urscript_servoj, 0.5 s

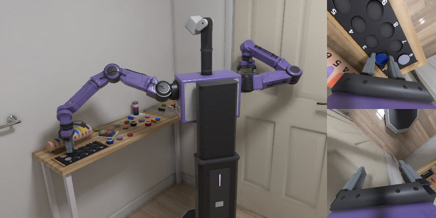R joints 78 95 135 129 -5 -151 102, 321 -368 279, 0 0 -100, 0 100 0, 94. L joints 143 57 -82 73 55 -63 -10, 77 780 41, 0 0 -100, -99 14 0, 35. Torso joints 754. Base. Camera -1455 510 756, 93 -16 -33, -19 -98 -5
servoj([1.3541, 1.6585, 2.3526, 2.2488, -0.0844, -2.6345, 1.7750]) # right
rq_move(0) # right
servoj([2.4979, 0.9867, -1.4298, 1.2740, 0.9614, -1.1077, -0.1774]) # left
rq_move(160) # left
set_torso([0.754])
set_base([0.000, 0.000, 0.0000])

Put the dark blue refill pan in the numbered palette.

servoj([1.3546, 1.6597, 2.3511, 2.2482, -0.0865, -2.6326, 1.7716]) # right
servoj([2.4799, 1.0189, -1.3950, 1.2651, 0.9469, -1.0700, -0.1879]) # left
rq_move(175) # left
set_base([0.000, 0.000, 0.0002])
